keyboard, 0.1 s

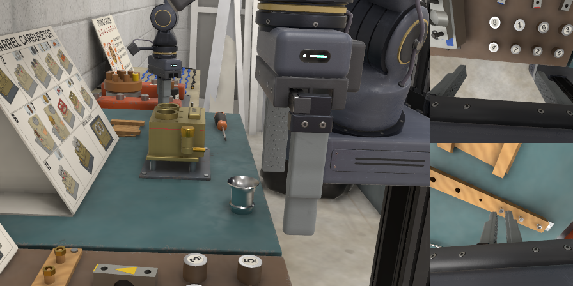R -127 283 1278, 0 100 0, -52 0 85, 12. L 62 139 351, 0 100 0, -3 0 100, 110. Base. Camera 1128, 1 30 96, 100 -5 0

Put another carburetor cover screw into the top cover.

R> d1 f7 z9
